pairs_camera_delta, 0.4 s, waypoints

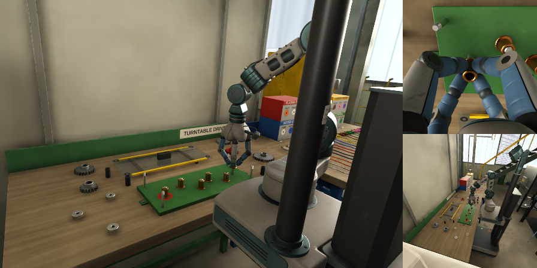R 124 104 947, -4 94 33, -98 -9 15, 14, tips 0 -16 157, 17 0 157, 0 17 157, -16 0 157. Base. Camera 443, 6 -95 -30

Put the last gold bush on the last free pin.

position x=-1 y=+28 z=+8 rotation rx=+0.0 ry=-0.1 rz=+0.1 grip=-14 thumb thumb_x=+0 thumb_y=+11 thumb_z=-5 index index_x=-18 index_y=-2 index_z=-10 middle middle_x=-1 middle_y=-14 middle_z=-8 ring ring_x=+15 ring_y=-2 ring_z=-7 | base forward=+0 left=+0 turn_left=+0.0
